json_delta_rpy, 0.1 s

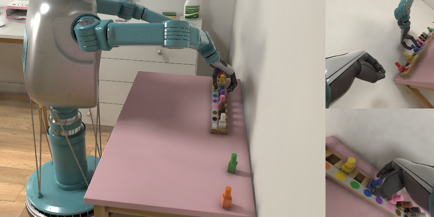R 638 -266 824, -3 3 -100, 85 -52 -4, 38, tips 15 20 125, 21 73 125, 4 74 125. L 709 47 863, 31 -64 -71, -31 64 -71, 0, tips 14 -43 124, 21 -53 125, 4 -49 125. Base. Camera -112 -1529 1560, 31 81 -51, 94 -34 3

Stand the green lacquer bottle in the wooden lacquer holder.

{"right": {"position": {"x": 0.0, "y": 0.0, "z": 2.0}}}
